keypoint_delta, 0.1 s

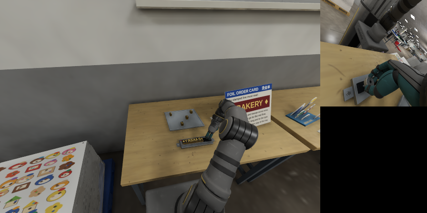R 313 573 405, -1 100 0, -74 0 -68, 18, tips 13 24 104, 20 54 105, 4 53 105. Base. Camera 626, 0 63 78, 100 0 0

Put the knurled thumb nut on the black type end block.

R500502500490500490512500510t501518494i498491497m500491496 B500500500
